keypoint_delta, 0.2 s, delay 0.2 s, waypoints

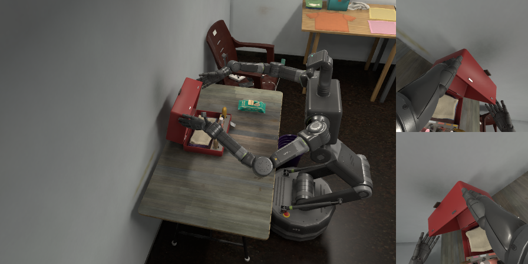R 7 1220 1645, -44 9 -89, -82 37 44, 30, tips 55 104 74, 27 144 97, 4 154 101, -18 145 98, -40 123 85. L -58 1222 1379, 2 10 100, 93 -37 2, 30, tips 56 -104 75, 27 -144 97, 5 -154 101, -18 -144 98, -39 -121 88. Base. Camera 2257, -3 71 71, 100 4 0

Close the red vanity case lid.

R512501492495503503517493489t501500500i500500501m500490510r500496504l500500500 L517502500492502499520490501t499500500i500500499m499509510r500499500l500498497 B500501500
